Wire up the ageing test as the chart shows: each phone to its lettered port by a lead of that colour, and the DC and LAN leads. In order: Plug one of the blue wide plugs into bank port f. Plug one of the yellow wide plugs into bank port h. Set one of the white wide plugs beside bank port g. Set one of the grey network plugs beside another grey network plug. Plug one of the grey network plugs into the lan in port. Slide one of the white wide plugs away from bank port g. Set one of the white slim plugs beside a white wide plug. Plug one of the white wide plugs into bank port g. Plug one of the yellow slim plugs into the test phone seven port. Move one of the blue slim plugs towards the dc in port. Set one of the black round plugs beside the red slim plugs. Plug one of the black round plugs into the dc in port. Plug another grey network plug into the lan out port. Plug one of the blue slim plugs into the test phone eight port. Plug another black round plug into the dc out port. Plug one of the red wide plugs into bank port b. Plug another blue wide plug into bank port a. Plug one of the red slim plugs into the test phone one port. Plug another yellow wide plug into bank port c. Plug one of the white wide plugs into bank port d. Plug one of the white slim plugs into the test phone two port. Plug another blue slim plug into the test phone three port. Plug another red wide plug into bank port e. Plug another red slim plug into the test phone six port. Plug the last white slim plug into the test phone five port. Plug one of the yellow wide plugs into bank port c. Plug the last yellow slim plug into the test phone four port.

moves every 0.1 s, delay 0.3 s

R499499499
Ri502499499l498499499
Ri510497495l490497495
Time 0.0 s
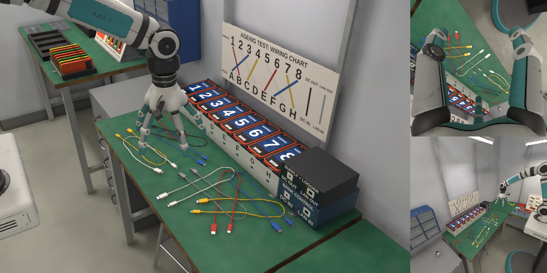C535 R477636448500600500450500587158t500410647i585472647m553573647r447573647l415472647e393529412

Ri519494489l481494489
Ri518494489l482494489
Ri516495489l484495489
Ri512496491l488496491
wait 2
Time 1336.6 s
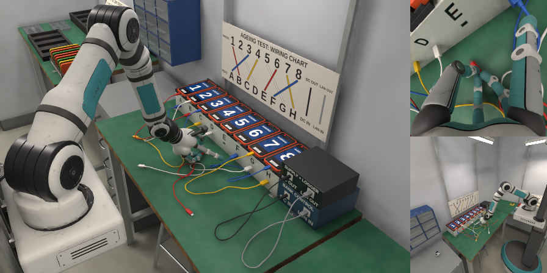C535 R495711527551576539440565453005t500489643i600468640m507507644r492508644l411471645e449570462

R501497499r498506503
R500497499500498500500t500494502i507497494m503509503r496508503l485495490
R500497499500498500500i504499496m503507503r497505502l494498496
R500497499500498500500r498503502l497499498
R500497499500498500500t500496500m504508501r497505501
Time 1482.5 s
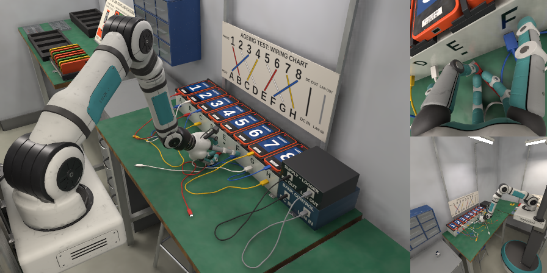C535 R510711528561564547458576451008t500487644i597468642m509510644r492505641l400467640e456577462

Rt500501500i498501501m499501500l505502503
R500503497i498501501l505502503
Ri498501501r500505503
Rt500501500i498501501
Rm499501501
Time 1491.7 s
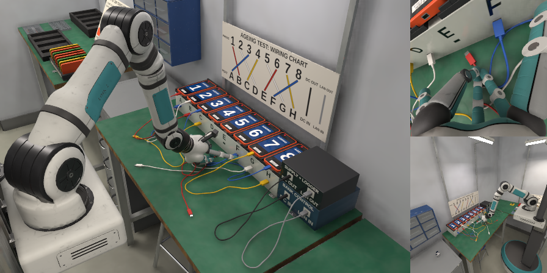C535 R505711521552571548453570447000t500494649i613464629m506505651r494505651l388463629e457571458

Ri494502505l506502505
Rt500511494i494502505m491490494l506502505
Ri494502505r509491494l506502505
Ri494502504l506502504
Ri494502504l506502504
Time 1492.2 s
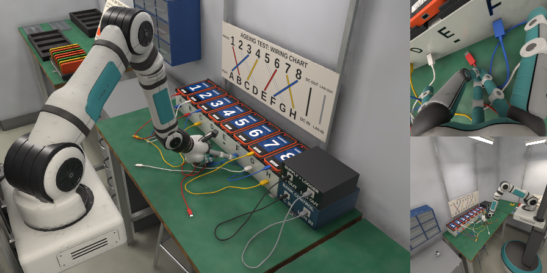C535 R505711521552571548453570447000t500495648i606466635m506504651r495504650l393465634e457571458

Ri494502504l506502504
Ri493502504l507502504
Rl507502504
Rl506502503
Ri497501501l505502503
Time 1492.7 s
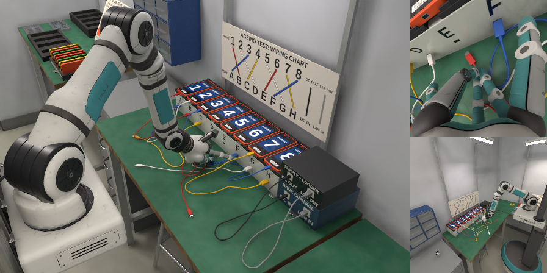C535 R505711521552571548453570447000t500494648i597468641m506504650r494504650l402468641e457571458

Ri497501501
Ri497501501l502501501
hold
hold
hold
hold
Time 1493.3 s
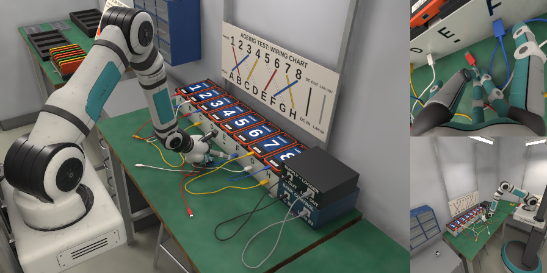C535 R505711521552571548453570447000t500494648i589471645m506504650r494504650l411471645e457571458

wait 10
R501498500
R502497501500501500500t500510494i503499499m491493495r509492495l496499498
R502496502499502500500t500504496i511496494m495498496r505497496l487496492
R502496502t500502498i517494489m496499498r504499498l483494490
R502496502499501501500t500498498i513496491m500504498r501503496l486495491
R503496502499502501500t500500499i512496491m497501496r503501496l488496491
R503496502t500497500m499503497r501503497l495498495
R502496502499501500500t500499500i506498495m498501498r502501498l494498494
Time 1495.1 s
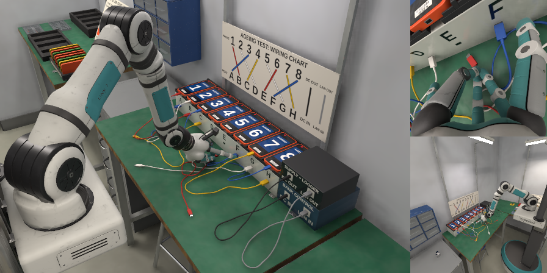C535 R506710522553571546452570447000t500493648i599468640m506505650r494504650l400468639e456570458

R502497502499502500500t500496500m500503499r500503499
R502499502t500493499m502505499r498505499l497499498
R502502501t500490500i501500499m504508500r496508500
R501504500t500499500m500501500r500501500
R500504499t500499500m501502500r499502500
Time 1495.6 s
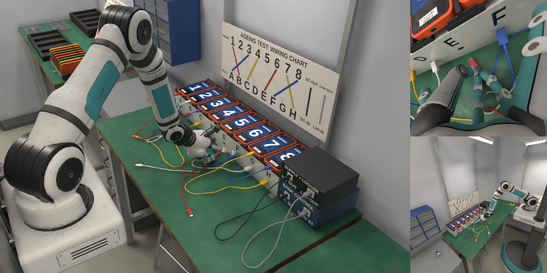C535 R508708524554573543450569447004t500491647i612463630m507507647r493507647l388464630e456570458

R500502499t500498500m501502500r499502500l499500499
R500501499m502503500r498503500
R499501498t500500501m500501500r499501500
R499502498t500501500r499501501
R498503497499500500500m499499500r500501501
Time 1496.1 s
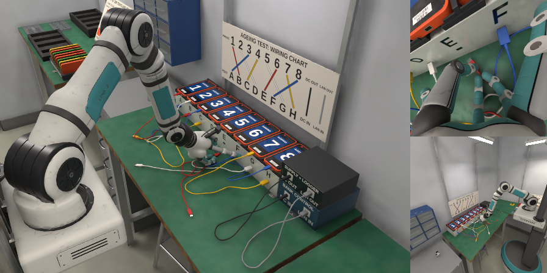C535 R508710524554573543450568447015t500484646i613463629m509512647r491512646l389464630e457572459

R498503497t500501499m500501500r499502501
R498503497t500504498i498501502m498499499r501501500l500500499
R498503497t500507497i495502505m497498498r502500499l503501503
R498503497i494502505l506502505
Ri494502505l506502505
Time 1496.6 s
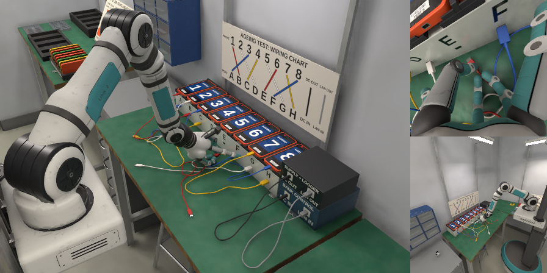C535 R508711524554573542450568447013t500484646i613463629m509510646r491509645l389464631e456572460

Ri494502505l506502505
Rt500499501i494502505m499503501r500504502l506502504
Rt500500501i494502504m498502500r501503501l503501502
Rt500501500i494502504m498501500l502500501
Ri494502504m497501500r502502501
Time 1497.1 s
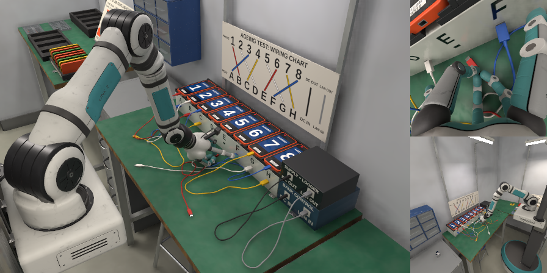C535 R508712524554573542450568447004t500491643i605466635m508507643r492506643l396466637e456573460

Ri493502504l499499499
Rt500501499
hold
Ri496501502m497501500
hold
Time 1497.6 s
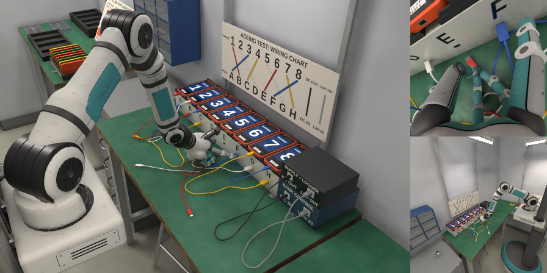C535 R507712524554573542450568446003t500491644i596469642m508506643r493506643l402468641e456573460

Ri497501501
Ri498501501
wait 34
Rl498500499
hold
hold
hold
hold
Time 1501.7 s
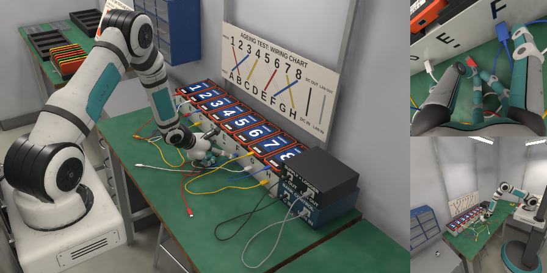C535 R507712524554573542450568446002t500492643i589471645m508506644r493505643l402468641e456573460

hold
R499500497
R498500495
R496499494
R495499493
R495499492
R495499492
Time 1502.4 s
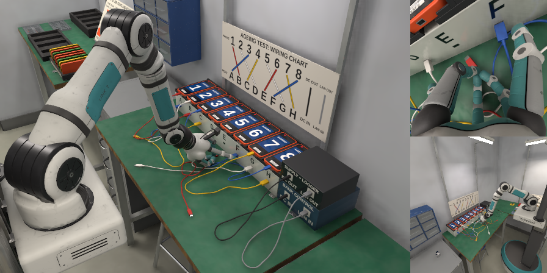C535 R507712523554573542450568447001t500492643i589471645m507506643r493506643l400467640e456572460

R495498492
R495498492t500499501m499502501r501503501
R496498493t500500501i501499499m499501500r501502500l500500499
R497498495t500499501i502499499m499501501r501502501
R499497498t500496503i524492484m501503503r499504503l487495489
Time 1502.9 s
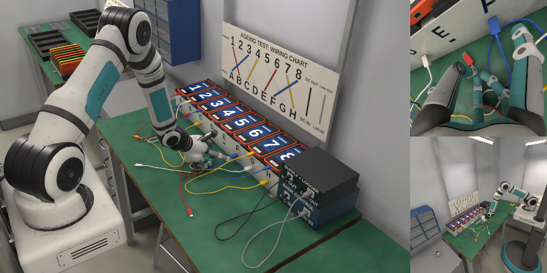C535 R505711520554573542450568446002t500492643i589471645m507507644r493507644l400468640e456571459

R500496499t500494503i517495489m502505503l487496490
R501496499t500495502i513496491m502505501r499503501
R501496499i508498494m501503500l496499497
R500495500501499501500t500496500i506498495m502503500r498503500l496499496
R500495501501498501500t500498500m501501500r499501500l497499497
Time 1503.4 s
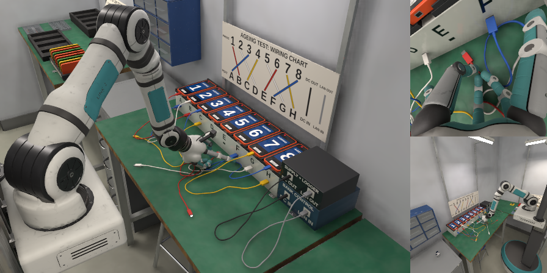C535 R504710518554573542450568446011t500487646i606465635m508510647r492511647l392465634e455569459

R501494502501497501500t500496500m502503500r497504500
R501493503501496501500t500499500m501501500r499502500
R501493502502497501500t500496500m503504500r497504500
R501494501502497501500
Rt500497500
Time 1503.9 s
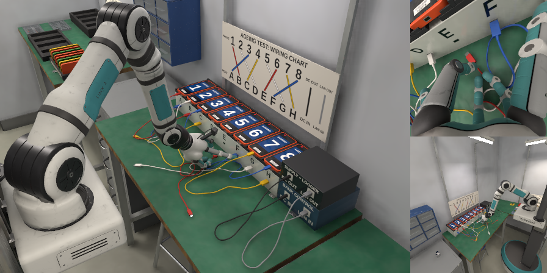C535 R504708520551573545451568446019t500482647i612464630m510514646r490514646l388464630e456568457

R500498500
hold
hold
hold
R503500502500501500500
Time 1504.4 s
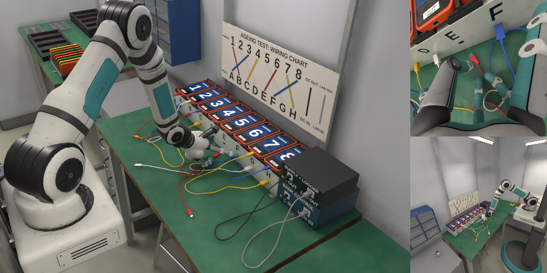C535 R504707521549573548452568445027t500479647i612464630m513517647r488517646l388464629e457566456

R506500506500503500500
R508501509500504500500
R508501510499504500500
R507502507
R504504503500501499500t500501500m499499500r501499500
R502505501t500503499m498498499r501498499l501500500
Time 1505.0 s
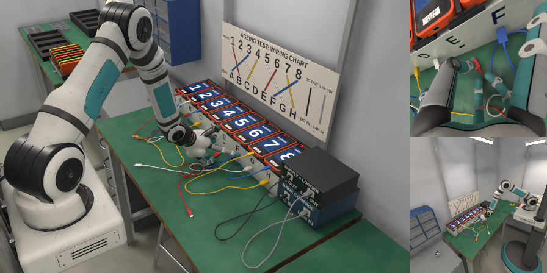C535 R507707523551573546450568447027t500479647i612464630m513517647r488517646l388464629e457568457

R500504500t500501500m499499500r500499500l500500499
R500503500t500501500m499499500r500499500l499500500
R500502499t500504498i498500501m498497498r502497498l501500501
R500502499t500506498i495502505m497496498r503497499l504501504
R501503499t500504498i493502506m498498498r502499499l506502505
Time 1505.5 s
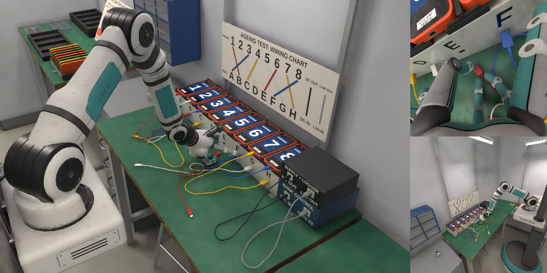C535 R509710526552573544449568447024t500480646i612464630m512516646r488516646l389464630e457572459

R500502499t500502499i495502504m498499499r502499500l506502505
R499502499i495501503m499500500r501501500l506502505
R499503498t500501499i496501503m498500500r501500500l506502505
R499503498t500500501i495502504m498501501r500502501l506502504
R499503498t500501500i494502504m498501500r501502501l506502504
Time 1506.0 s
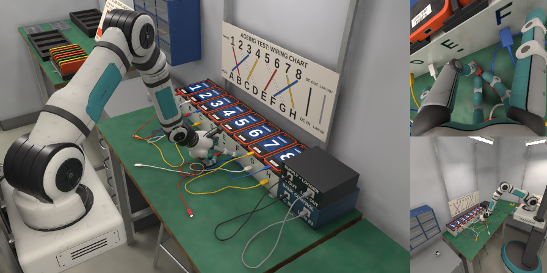C535 R509711526552573544449568447014t500485644i605466636m510512644r490511644l393465634e458572459

R499503498t500500501i498501501m499502501r500504502l507502504
Rt500502499i501500499m497501500r501502501l507502504
Ri499501501l507502504
Rt500502499i496501502r501502501l507503504
Ri496501502
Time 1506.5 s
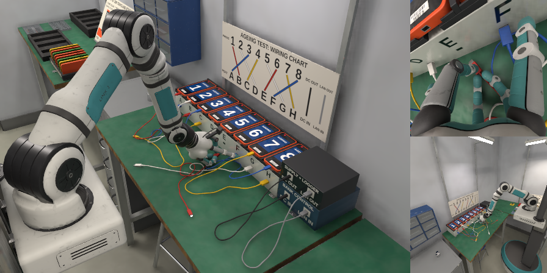C535 R509711525552573544449568447011t500486644i597468641m511509644r491508643l401468640e458573459

Rl506503503
Ri497501502r501503501
Ri496501502m496502500
hold
hold
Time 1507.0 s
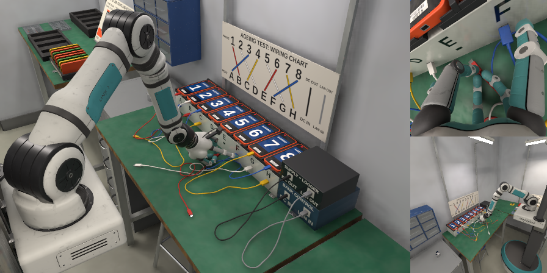C535 R508711525552573544449568447008t500488643i595469642m511508644r491507643l406468642e457573459

Ri498501501
hold
hold
Ri499500500
hold
Ri499500500
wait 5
